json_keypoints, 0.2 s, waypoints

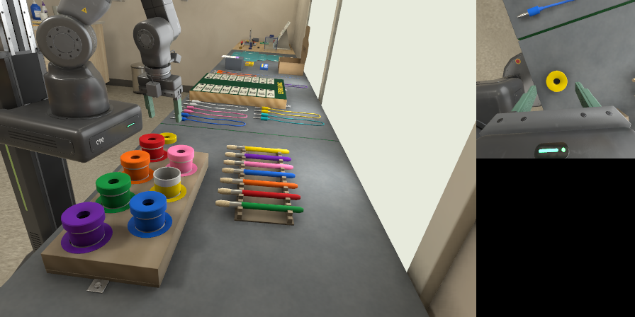R 257 107 81, 0 17 -99, 100 0 0, 78. Camera 693 -635 382, -23 86 -46, 95 30 7
{"arm": {"points": [256.8, 86.8, 198.9, 208.2, 107.3, 80.6, 306.0, 106.9, 80.7]}}

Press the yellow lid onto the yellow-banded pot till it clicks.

{"arm": {"points": [258.6, 88.3, 188.7, 209.5, 109.5, 70.7, 307.3, 109.8, 70.6]}}
